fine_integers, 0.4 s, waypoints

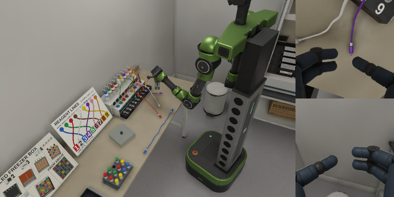R 329 -638 930, 53 -84 -6, -84 -54 8, 22, tips 0 -20 130, 12 19 131, -12 19 131. L 558 190 903, 7 -3 -100, 67 -74 7, 23, tips 0 21 130, 12 -19 131, -12 -19 131. Base. Camera -507 1256 2121, 56 -49 -67, -71 -70 -7
32907,-63813,92996,16869,-8444,15124,2197,0,-2004,12970,1152,1928,13082,-1151,1877,13061,55761,18996,90309,28791,11220,819,2262,0,2057,12975,1152,-1899,13070,-1152,-1932,13070,0,0,0

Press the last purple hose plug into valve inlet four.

32939,-63734,93018,16845,-8456,15173,2302,0,-2002,12960,1151,1882,13047,-1152,1916,13075,56311,15882,85309,28149,13288,-1351,2313,0,2036,12966,1152,-1872,13057,-1151,-1905,13057,-6,-11,-2
